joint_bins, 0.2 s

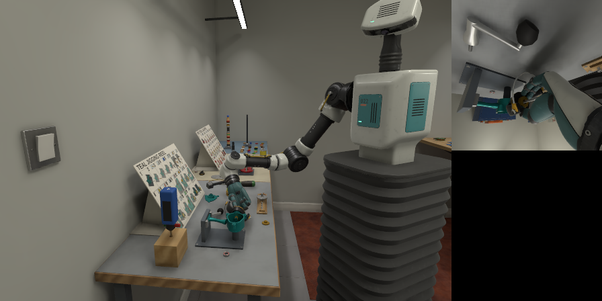R joints 15 27 84 83 -93 128, 473 -204 869, 38 93 1, -37 16 -91, 24, tips 14 27 124, 24 66 125, 6 67 125, -10 40 60, -21 40 54. Torso joints 390. Base. Camera 852 628 1300, -37 -91 -21, -93 38 -2

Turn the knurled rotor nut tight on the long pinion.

98 126 172 85 177 89 67 128 128 128 128 128 128 127 127 128 128 128 128 128 128 128 128 128 128 128
